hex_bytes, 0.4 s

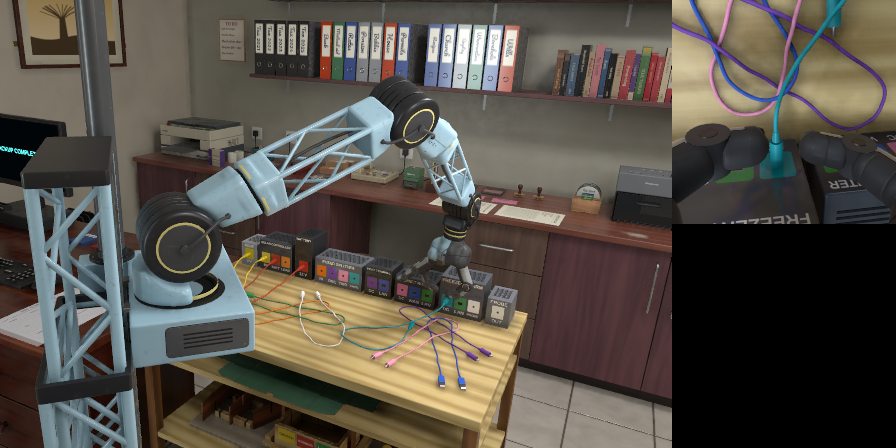R 329 674 1475, -9 99 6, -85 -11 52, 19, tips 0 -22 158, 30 123 159, 0 20 160, -30 125 157. Base. Camera 1565, 1 31 95, 100 -4 0

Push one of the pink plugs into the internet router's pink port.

9AA84677280A76ED10DF3800800800800800800800800800800800800800800800
